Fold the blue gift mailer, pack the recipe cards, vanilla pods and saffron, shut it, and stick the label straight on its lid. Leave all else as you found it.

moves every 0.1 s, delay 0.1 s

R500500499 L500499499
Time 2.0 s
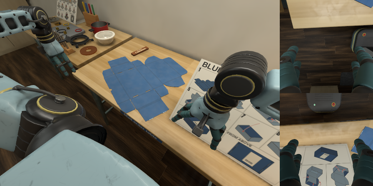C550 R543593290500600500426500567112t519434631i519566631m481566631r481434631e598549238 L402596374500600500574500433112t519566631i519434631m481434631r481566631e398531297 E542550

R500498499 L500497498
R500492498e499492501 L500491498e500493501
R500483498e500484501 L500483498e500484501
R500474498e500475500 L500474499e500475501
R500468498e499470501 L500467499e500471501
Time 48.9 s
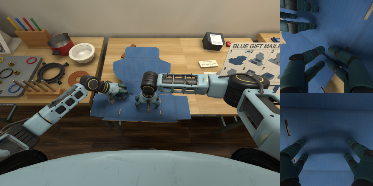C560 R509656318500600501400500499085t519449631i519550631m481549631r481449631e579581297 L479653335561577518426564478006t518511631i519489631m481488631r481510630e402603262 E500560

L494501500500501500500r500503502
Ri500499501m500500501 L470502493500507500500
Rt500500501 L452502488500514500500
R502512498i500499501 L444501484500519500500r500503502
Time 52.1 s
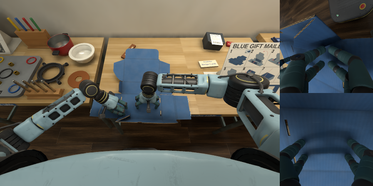C560 R509656318500600500400500499085t519449631i519550631m481550631r481449631e579581296 L477653308554583487419556519004t518511631i519490631m481489631r481511631e397601258 E500560

L494500502500499500500
L471501512499496497500
L463501516499495496500
L472501512
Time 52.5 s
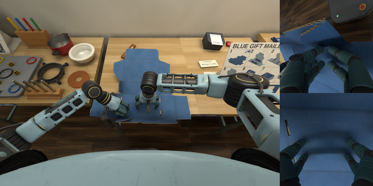C560 R508656318500600500400500499085t519449631i519551631m481550631r481449631e579581296 L477653307554583487419555520008t518511631i519486632m481489631r481511631e396601258 E500560

Li500501499
hold
L500500501i500501499
Li500501500
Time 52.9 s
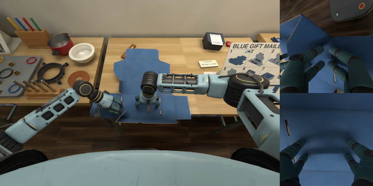C560 R509656318500600500400500499085t519449631i519550631m481550631r481449631e579581296 L470653310557582489420558517007t518511631i519488631m481489631r481511631e393598256 E500560

Li500501500
hold
L495501500500498500500
L476501499499494497500
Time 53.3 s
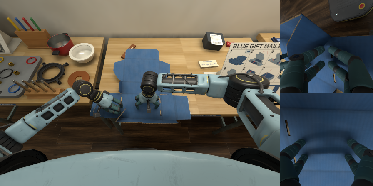C560 R509656318500600500400500499085t519449631i519550631m481550631r481449631e579581296 L470653310557582489420558517006t518511631i519489631m481489631r481511631e393598256 E500560

L457501497499489495500
L442501496499486493500
L443501497499486494500
L459501498
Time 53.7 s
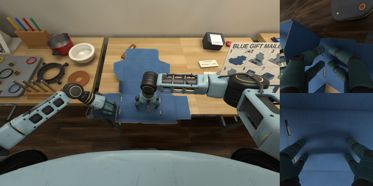C560 R509656318500600500400500499085t519449631i519550631m481550631r481449631e579581296 L460653309561579493421561509006t518511631i519489631m481489631r481511631e387593250 E500560

L479501500500495498500
hold
hold
hold
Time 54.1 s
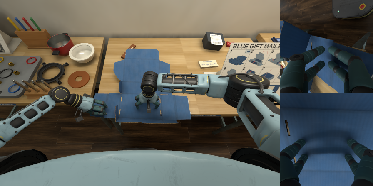C560 R509656318500600500400500499085t519449631i519550631m481550631r481449631e579581297 L450653309564577499423564502006t518511631i519489631m481489631r481511631e382588245 E500560

hold
Le503505497
Le510515491
Le517525485
Le524532482
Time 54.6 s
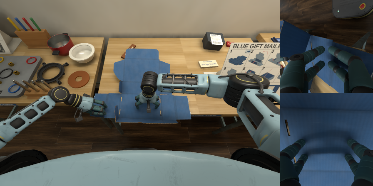C560 R509656318500600500400500499085t519449631i519550631m481550631r481449631e579581296 L449653309564577499423564502006t518511631i519489631m481489631r481511631e384591243 E500560

L499500497500498499500t500507500i500493500m500493500r500508500e524530476
L494497484501488496500t500519500i500481500m500481500r500519500e513513456
L488493469501477493500e503493432
L483489458502468491500e502478414
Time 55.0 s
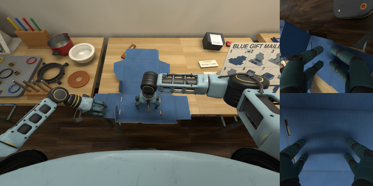C560 R509656318500600500400500499085t519449631i519550631m481550631r481449631e579581296 L449653308566576501424566500019t518518631i519483631m481483631r481517631e389598236 E500560

L481489454503465489500t500506500
L483493458504464488500i500498500e533478408
L486501465505465488500e550486417
L493516479506465487500
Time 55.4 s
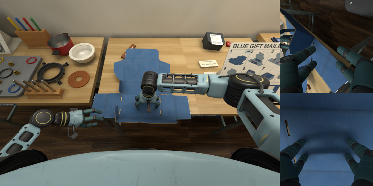C560 R509656319500600500400500499085t519449631i519550631m481550631r481449631e580581297 L443649294569566531439575475044t518530631i519470631m481470631r481530631e397590202 E500560

L500527493508468487500
L506524510506477490500
L508513522
L509503531t500499500
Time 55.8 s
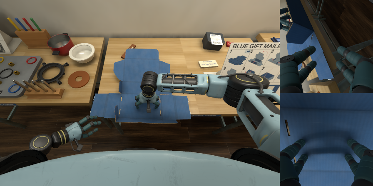C560 R509656319500600500400500499085t519449631i519550631m481550631r481449631e579581297 L442655292564555555458584465044t518530631i519470631m481470631r481530631e410593193 E500560

L508497532500499500500
L506489525499502501500
L504480516499506502500
L504470511498510503500
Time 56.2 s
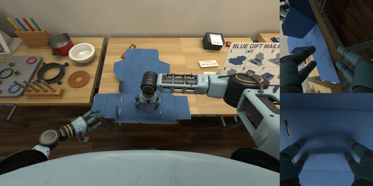C560 R509656318500600500400500499085t519449631i519550631m481550631r481449631e579581297 L444655301562553557461585464043t518530631i519470631m481470631r481530631e410598198 E500560

L507463510497513504500
L511462509496515505500r500499500
L516464507496515506500
L518466505496515506500r500497500
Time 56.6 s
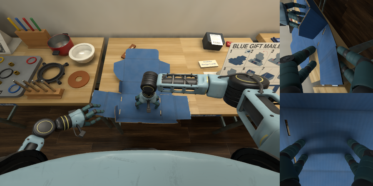C560 R509656319500600500400500499085t519449631i519550631m481550631r481449631e579581297 L446645303567557548453582467043t518530631i519470631m481470631r481532631e402596203 E500560

L521467504496515507500
L525470503496515508500
L529473502496515508500r500496499
L532475502497516508500r500495499
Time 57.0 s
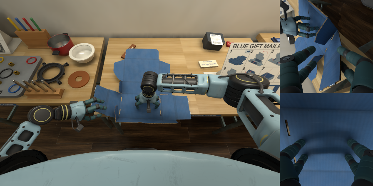C560 R509656318500600500400500499085t519449631i519550631m481550631r481449631e579581297 L453633304568565532441576472043t518530631i519470631m481470631r481532631e392594216 E500560

L533477502497516508500
L532482501497516508500
L531486500498516507500r500496499
L531490498498516506500r500496500
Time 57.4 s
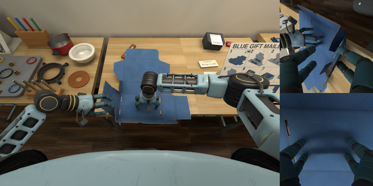C560 R509656318500600500400500499085t519449631i519550631m481550631r481449631e579581297 L462627304567572520431570480043t518529631i519470631m481470631r481530631e388595227 E500560

L532492498499516506500
L538496498499515506500
L544502498500514506500
L546513498500511504500
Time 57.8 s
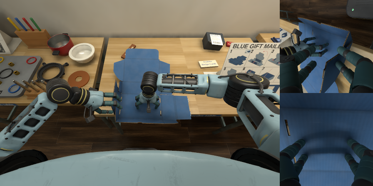C560 R509656318500600500400500499085t519449631i519550631m481550631r481449631e579581297 L472625303564577508424564491043t518529631i519470631m481470631r481529631e390598241 E500560

L542520498500509502500
L529518498
L513508500
L491491505502502500500r500502500
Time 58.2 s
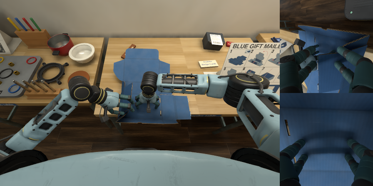C560 R509656318500600500400500499085t519449631i519551631m481550631r481449631e579581296 L485629302561579501421561500043t518529631i519470631m481470631r481526631e399605250 E500560

L473475511504502499500r500503500
L462464516506502499500r500503500
L456459518506502501500r500502501
L455459519503502506500r500502501
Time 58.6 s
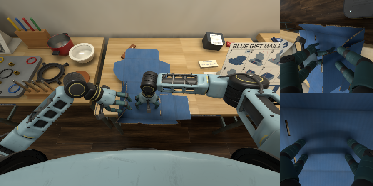C560 R509656318500600500400500499085t519449631i519550631m481550631r481449631e579581297 L479624305562579502421562503043t518530631i519470631m481470631r481528631e395601251 E500560

L457462519500501511500
L470473514499500510500
L483485508
hold
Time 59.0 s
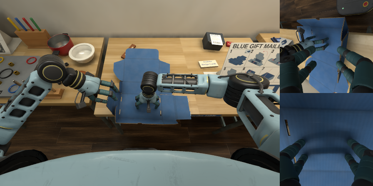C560 R509656318500600500400500499085t519449631i519550631m481550631r481449631e579581296 L466612310555583503417555506043t518530631i519470631m481470631r481530631e389594255 E500560

hold
hold
R503511499t500502500i500497500m500498500r500502500 L503500502499500502500t500502500i500499500m500499500r500501500
R504504501500502500500t500509501i500486501m500487501r500513501 L514502505498500508500t500513500i500487500m500487500r500513500
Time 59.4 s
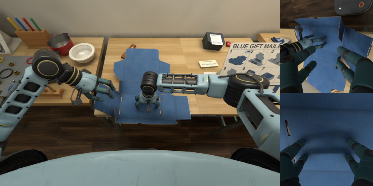C560 R509656318500600500400500499085t519449631i519550631m481550631r481449631e579581297 L464611311553585503415553505043t518530631i519470631m481470631r481530631e388593256 E500560

R509498503500504500500t500520500i500470498m500470498r500530499 L526504509497500515500t500522500i500478500m500479500r500521500
R528496503500504503500t500532497i500453492m500454492r500546492 L537506513497500521500
R549496501500503506500t500533493i500452485m500453485r500547486 L542508513498500524500r500512499e544495566
R566496498500502509500t500532488i500459480m500460480r500541480 L544516511499500526500e544486563
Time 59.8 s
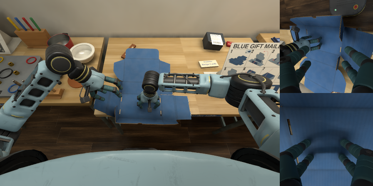C560 R511656319499600500400499502045t519467631i519528630m481527630r481471631e582581295 L470612312543590500410543504078t518548631i519454631m481454631r481546632e395594266 E500560

R573496495501501510500t500526490i500472485m500472485r500528485 L544525508500500526500e543480557
R575496495500500511500t500493506i500514511m500510509r500491508 L540540508501499524500e545484546
R571497496500500510500t500500507i500515512 L536552508501499521500m500499500e546494533
R550499498500500507500t500496505i500512510m500507507r500493506 L524546507501500515500
